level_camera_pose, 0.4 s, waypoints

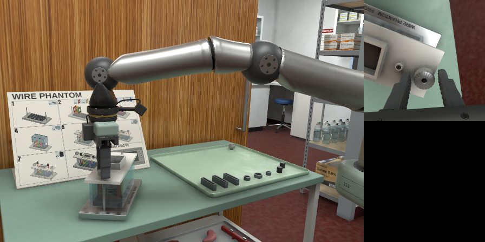R -175 260 701, 0 100 0, 41 0 -91, 38. Base. Camera 1242, 1 19 98, 100 -4 0
R456565425500600500541500409038 B500500500

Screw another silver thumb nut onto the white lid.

R456562425500600500542500409038
